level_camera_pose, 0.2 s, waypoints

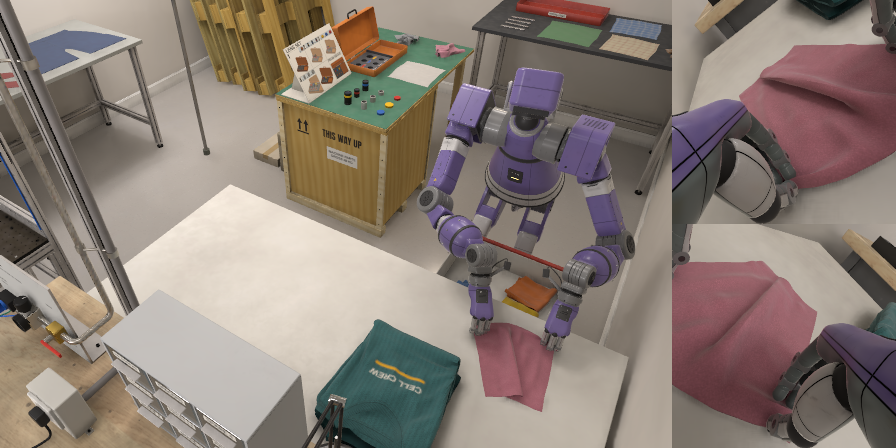R 412 1252 934, 0 100 0, -7 0 -100, 14, tips 15 34 124, 21 62 125, 4 62 125, -12 61 122. L 595 1254 881, 0 100 0, 49 0 87, 1, tips 16 -42 121, 21 -57 123, 4 -59 123, -13 -58 122. Base. Camera 2067, -1 67 75, 100 2 0
R603813483500600500493500400014t500500500i500500500m500500500r500500500 L649813470500600500549500587001t500500500i500500500m500500500r500500500 B500500500

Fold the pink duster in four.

R603814484500600500493500400000t501513496i500492497m500497498r500497500 L649814470500600500550500587000t500496499i500504499m500501500r500502500
